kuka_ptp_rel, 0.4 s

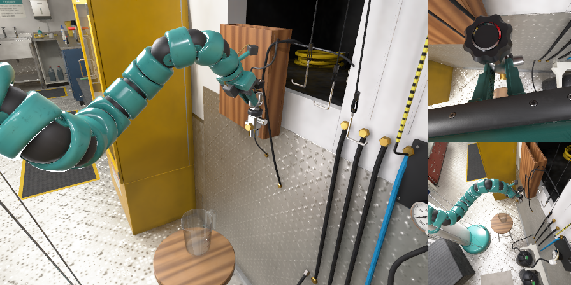R joints 5 14 -34 27 -58 -34 -30, 740 -38 1220, 65 16 -75, 23 -97 0, 18. Torso joints 851. Camera 249 -695 1488, 43 78 -45, 87 -48 0

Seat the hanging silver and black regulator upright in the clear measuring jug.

PTP_REL {A1 -13.86, A2 -4.38, A3 4.19, A4 4.08, A5 3.37, A6 1.44, A7 -3.15}
GRIP(0.3)
